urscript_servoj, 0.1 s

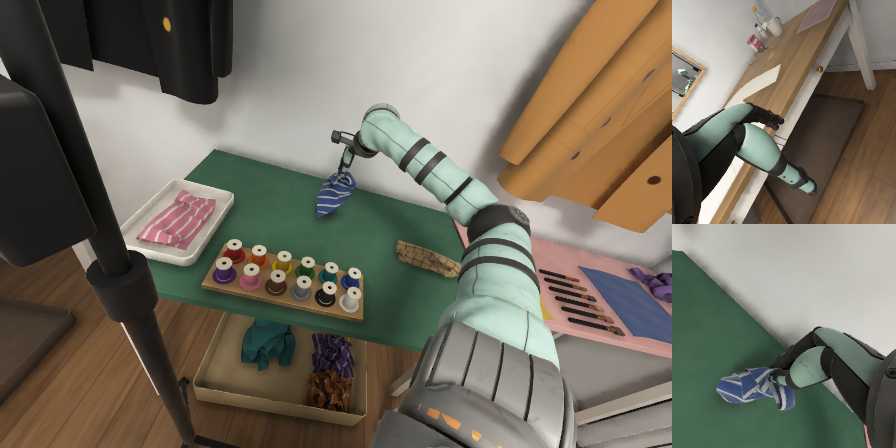R joints 1 88 28 89 86 -87 82, 496 -644 156, 10 5 -99, 57 -82 1, 0, tips 12 30 105, 18 40 105, 5 40 105. L joints 90 63 -55 95 88 -97 90, 666 220 168, 0 0 -100, -99 -16 0, 81, tips 13 10 103, 18 -89 104, 3 -89 105. Torso joints 111. Base. Head -55 30. Camera 212 -76 498, 31 -71 -63, -78 -57 26
servoj([0.0096, 1.5357, 0.4973, 1.5526, 1.5028, -1.5197, 1.4330]) # right
rq_move(255) # right
set_thumb([0.012, 0.030, 0.105]) # right
set_index([0.018, 0.040, 0.105]) # right
set_middle([0.005, 0.040, 0.105]) # right
servoj([1.5759, 1.1021, -0.9663, 1.6541, 1.5291, -1.6992, 1.5731]) # left
rq_move(0) # left
set_thumb([0.013, 0.010, 0.103]) # left
set_index([0.018, -0.089, 0.104]) # left
set_middle([0.003, -0.089, 0.105]) # left
set_torso([0.111])
set_base([0.000, 0.000, 0.0000])
set_head([-0.9609, 0.5225])

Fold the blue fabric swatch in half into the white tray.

servoj([0.0201, 1.5585, 0.5307, 1.5589, 1.5424, -1.5440, 1.4543]) # right
set_thumb([0.016, 0.060, 0.091]) # right
set_index([0.016, 0.023, 0.095]) # right
set_middle([0.004, 0.032, 0.100]) # right
set_base([0.000, 0.000, 0.0002])
